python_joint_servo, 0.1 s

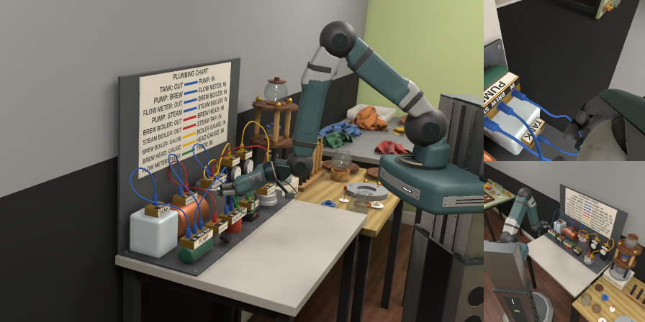R joints 17 44 131 -64 -78, 569 -191 225, 49 -77 -40, 83 56 -6, 13, tips 17 27 106, 17 67 108, 6 43 74. Torso joints 779. Base. Camera 965 1376 777, -26 -93 -27, -97 25 6
arm.servo_j([0.304, 0.770, 2.278, -1.113, -1.368])
arm.gripper.move(0.013)
arm.move_thumb(0.017, 0.027, 0.106)
arm.move_index(0.017, 0.067, 0.108)
arm.move_middle(0.006, 0.043, 0.074)
torso.move(0.779)
base.move(0.000, 0.000, 0.000)

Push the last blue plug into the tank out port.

arm.servo_j([0.288, 0.835, 2.381, -1.276, -1.379])
arm.move_middle(0.006, 0.044, 0.074)
